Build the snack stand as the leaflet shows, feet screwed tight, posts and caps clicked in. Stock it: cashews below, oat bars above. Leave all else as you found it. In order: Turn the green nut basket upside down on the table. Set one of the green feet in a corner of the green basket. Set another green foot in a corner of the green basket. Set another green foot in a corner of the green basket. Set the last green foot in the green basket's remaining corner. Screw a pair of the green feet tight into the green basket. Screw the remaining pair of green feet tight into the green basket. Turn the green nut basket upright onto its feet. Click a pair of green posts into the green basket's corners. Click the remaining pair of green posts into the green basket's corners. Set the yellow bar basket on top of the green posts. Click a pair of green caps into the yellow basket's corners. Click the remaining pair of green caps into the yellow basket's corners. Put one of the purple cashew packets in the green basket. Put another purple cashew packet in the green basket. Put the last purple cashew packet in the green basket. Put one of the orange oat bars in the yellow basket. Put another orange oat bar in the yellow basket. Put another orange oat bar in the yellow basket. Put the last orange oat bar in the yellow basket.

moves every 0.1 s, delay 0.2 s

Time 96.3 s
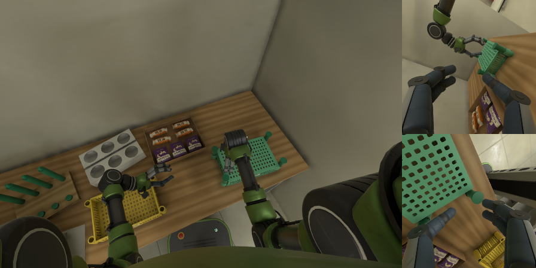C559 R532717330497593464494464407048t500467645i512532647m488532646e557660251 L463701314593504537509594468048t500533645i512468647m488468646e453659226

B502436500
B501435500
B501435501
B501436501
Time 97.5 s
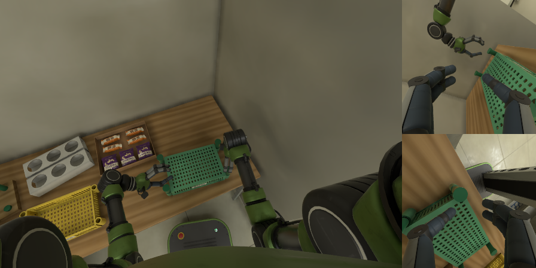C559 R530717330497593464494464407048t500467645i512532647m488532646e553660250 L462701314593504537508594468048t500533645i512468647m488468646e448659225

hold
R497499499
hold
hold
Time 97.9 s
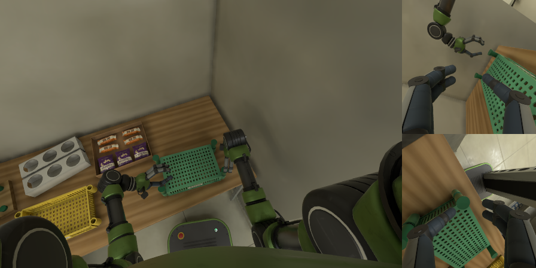C559 R531717330498593464494464407048t500467645i512532647m488532646e553660250 L462701314593504537509594468048t500533645i512468647m488468646e448659226

hold
hold
hold
hold
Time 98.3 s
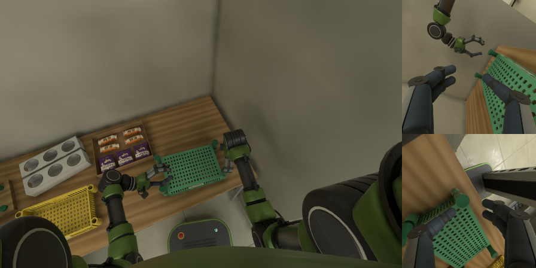C559 R531717330498593464494464407048t500467645i512532647m488532646e553660250 L462701314593504537509594468048t500533645i512468647m488468646e449659226

hold
L498503502491493502500
R500498499 L498507506480484504500
R500497498 L496512509468473507500
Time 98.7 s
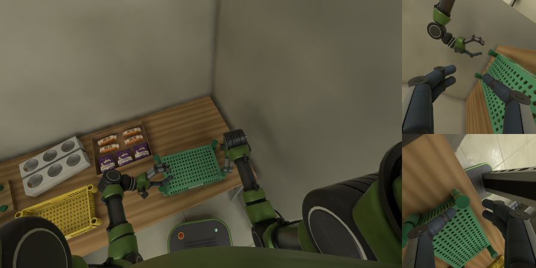C559 R531717330498593464494464407048t500467645i512532647m488532646e553660250 L463701314593504537509594468048t500533645i512468647m488468646e449659225

R500496498 L494515511460464509500
R500498497 L490518510456457511500
R500500498 L487518508456453512500
R500502498 L484518505458449512500
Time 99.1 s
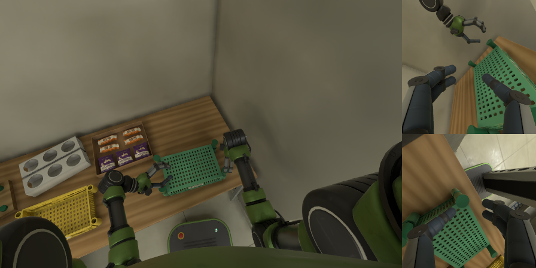C559 R531716330498593464494464407048t500467645i512532647m488532646e553660250 L461706318577527557516579441048t500533645i512468647m488468646e451658219

R500504499 L482517502460447512500
R500505499 L481514498463444511500
R500506499 L481512495466443511500
R500507499 L482509491469441510500
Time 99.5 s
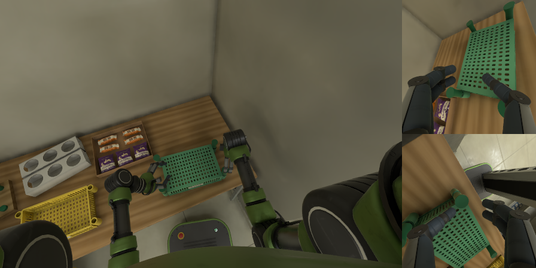C559 R531717330498593464494464407048t500467645i512532647m488532646e553660250 L455713320535566567546550427048t500533645i512468647m488468646e449657213

R500507499 L484507489472439509500
R500507499 L487504486476437508500
R500507499 L490502484479436507500
R500507500 L495500482482435505500
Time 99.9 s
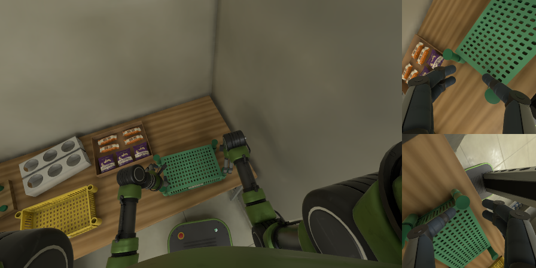C559 R531719330498593464494464407048t500467645i512532647m488532646e553660250 L448717318488587547581536454048t500533645i512468647m488468646e444657214

R500507499 L498498482484434504500
R500506499 L503497481487434501500
R500506499 L508496482490433499500
R500505499 L512496483493433497500
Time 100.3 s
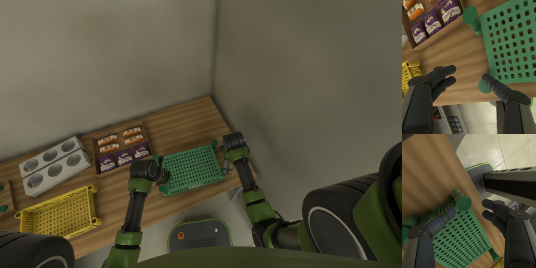C559 R531721330498593464494464407048t500467645i512532647m488532646e553660250 L445717312461592508592538511048t500533645i512468647m488468646e442658220

R500504499 L516498486495435495500
R501503499 L515505490498445494500
R501502499 L513514493499457494500
R500502499 L509521496500474496500
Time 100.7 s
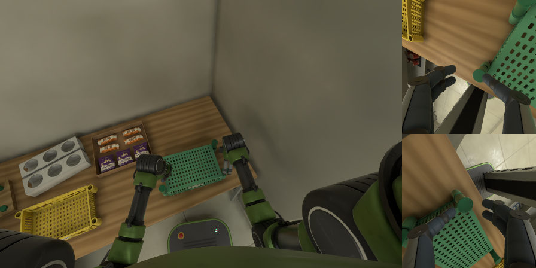C559 R531723330498593464494464407048t500467645i512532647m488532646e553660250 L449716306471592475563538567048t500533645i512468647m488468646e441659223

L505523497
L502517498
hold
L500503499
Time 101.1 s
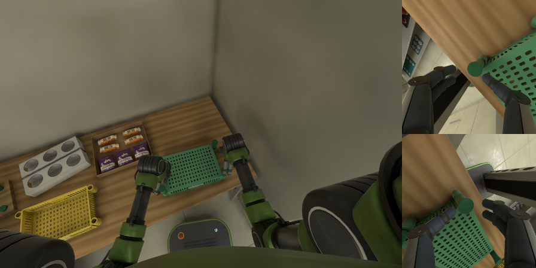C559 R531724330498593464494464407048t500467645i512532647m488532646e553660250 L452722305484593467543536583048t500533645i512468647m488468646e441659223

hold
hold
L500500499
R501502499 L500502499500499500500
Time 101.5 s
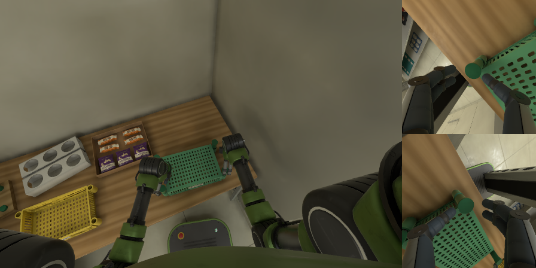C559 R531724330498593464494464407048t500467645i512532647m488532646e553660250 L452724305484593468542536583048t500533645i512468647m488468646e441659223

R501506499 L500506500
R500512499 L500512501
R500519499 L500519501
R500522500t500504500i500495500m500495500 L500522501501499500500t500495500i500505500m500505500
R500520500 L500520501
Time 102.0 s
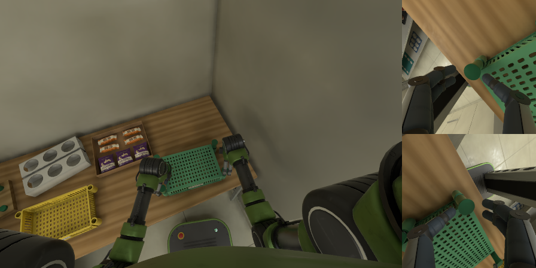C559 R531726330498593464494464407048t500467645i512532647m488532646e553660250 L452726305484593467542536583048t500533645i512468647m488468646e442659224

R500514499t500504500i500495500 L500514500i500505500
R500508499t500504500i500495500m500495500 L500508500t500496500i500505500m500504500
Rt500504500i500495500 Lt500496500i500505500m500504500
Rt500504500i500495500m500496500 Lt500496500i500505500m500504500
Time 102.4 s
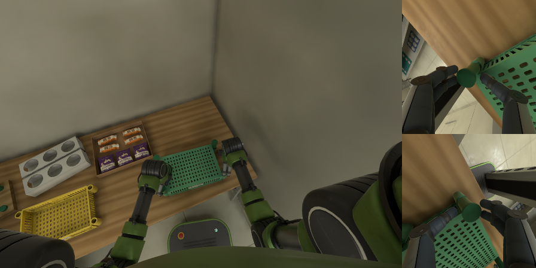C559 R531732330498593464494464407039t500471645i512527647m488527646e553660251 L452732305484593468541536584039t500528645i512473647m488473646e442659224

Rt500504500i500495500m500496500 Lt500496500i500502500m500504500
Rt500504500i500495500m500496500 Lt500496500i500500499m500504500
Rt500504500i500495500m500496500 Lt500496500m500504500
Rt500499500i500499500m500495500 Lt500496500i500499500m500501500
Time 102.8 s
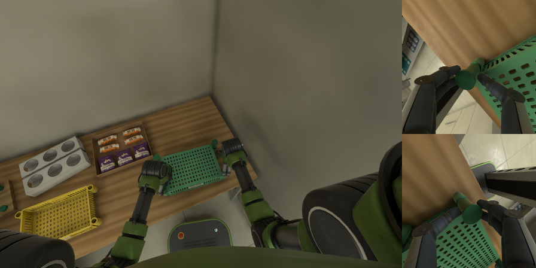C559 R531733330498593464494464407029t500476645i512521647m488522646e553660251 L452733306484593468541536584029t500523645i512477647m488477646e442659224

R501499499501508500500t500503499i500497499m500497499 L500499499500508500500t500498499i500502499m500502499
R502499499500521500500t500512496i500490497m500491497 L501500498500522500500t500492497i500508499m500507498
R503499498500539500500t500521492i500485494m500486495 L502500497500539500500t500486494i500512497m500512496
R503500498500556500500t500515495i500489496m500489496 L503500496500556500500t500484494i500512497m500513496
